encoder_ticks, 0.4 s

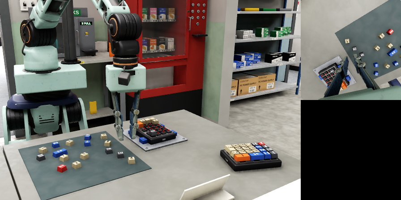R joints -23 47 -10 79 9 55 17, 594 164 63, 0 0 -100, -11 -99 1, 22. Torso joints 371. Camera 1341 -91 385, -88 38 -28, 40 92 0
1788,2578,1931,2952,2148,2673,2239,22,371

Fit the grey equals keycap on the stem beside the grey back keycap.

1816,2620,1926,2920,2155,2660,2235,22,371
